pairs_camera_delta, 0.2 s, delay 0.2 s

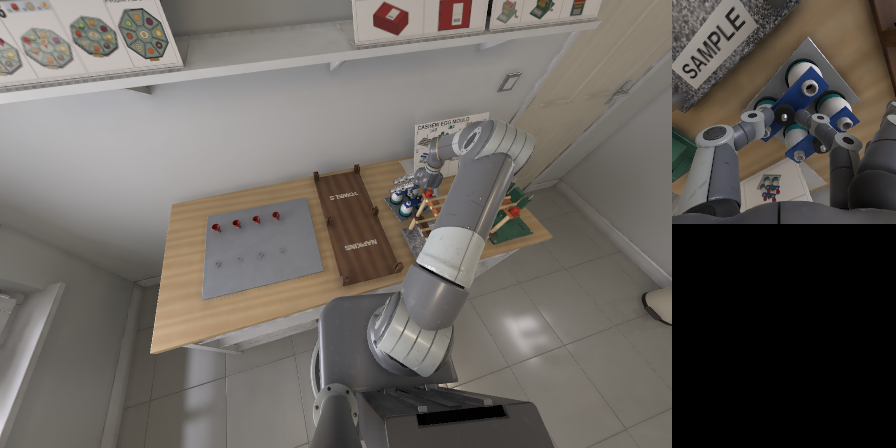R 389 -127 1052, 0 54 84, -91 -36 23, 27, tips 0 -26 176, 30 125 157, 0 24 178, -30 125 156. Base. Head -5 57. Camera 923, 0 -54 -84

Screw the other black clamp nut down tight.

grip=-19 thumb thumb_x=+0 thumb_y=+27 thumb_z=-13 index index_x=+0 index_y=-9 index_z=+7 middle middle_x=+0 middle_y=-41 middle_z=-21 ring ring_x=+0 ring_y=-8 ring_z=+7 | base forward=+0 left=+0 turn_left=+0.0 | head pan=+0.1 tilt=+0.0
